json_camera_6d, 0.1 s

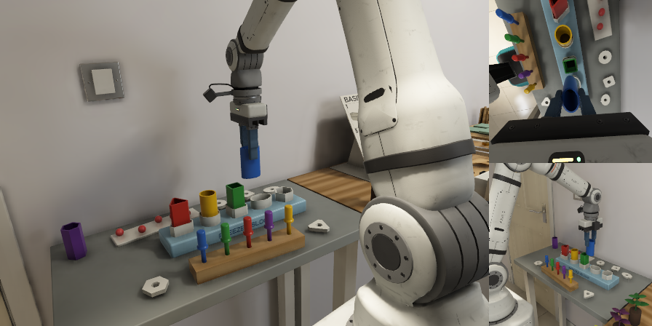R 12 -26 796, 5 95 30, -40 -25 88, 30. Base. Camera 409, -6 -95 -31
{"arm": {"position": [0.012, -0.026, 0.796], "rotation": [-0.915, 0.165, -0.368, -0.400, -0.253, 0.881], "gripper": 0.030}, "base": [0.000, 0.000, 0.000]}

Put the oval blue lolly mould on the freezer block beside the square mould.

{"arm": {"position": [0.030, -0.004, 0.822], "rotation": [-0.881, 0.190, -0.434, -0.471, -0.245, 0.848], "gripper": 0.024}, "base": [0.000, 0.000, 0.000]}
